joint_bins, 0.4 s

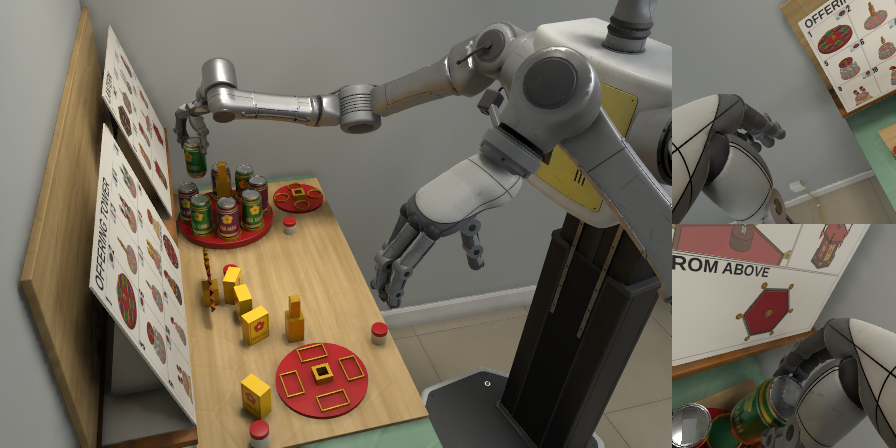R joints 27 48 -1 72 14 -84 59, 629 -704 214, -1 1 -100, 40 -91 -2, 46, tips 13 19 134, 26 80 135, 7 81 135, -11 47 61. L joints 61 62 -27 133 68 -108 69, 572 238 515, 0 0 -100, -100 0 0, 104, tips 9 10 133, 25 -112 135, 7 -113 135, -11 -113 131. Torso joints 817. Base. Camera 907 649 948, -37 -72 -59, -90 43 4

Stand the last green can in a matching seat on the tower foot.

123 119 119 107 122 155 137 76 128 128 128 128 128 128 128 128 128 128 128 128 128 128 128 128 128 128 128 255 128 128 128 128 128 128 128 128 128 128 128 128 128 128 128 128
